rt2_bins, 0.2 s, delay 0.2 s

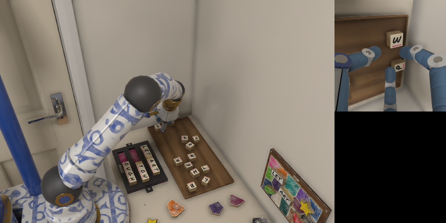R 440 383 63, -8 40 -91, 39 86 34, 32, tips 0 -24 147, 21 12 146, -21 12 147. Camera 203 -620 934, 19 76 -62, 97 -25 -1

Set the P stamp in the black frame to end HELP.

0 137 138 125 132 143 107 196 128 128 128 128 128 128 128 128 128
